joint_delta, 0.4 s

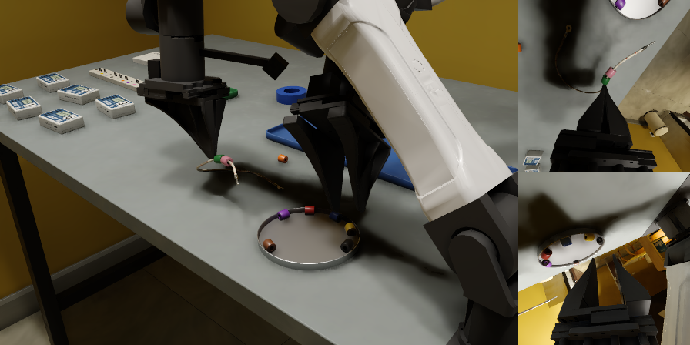R joints 62 53 51 42 56 -16, 253 247 54, -28 67 -68, -95 -9 30, 30. L joints 7 44 55 85 98 17, 455 265 72, -6 15 -99, -16 97 16, 0. Camera -32 698 358, 61 -65 -45, -75 -66 -5

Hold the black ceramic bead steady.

R500500500500500500499
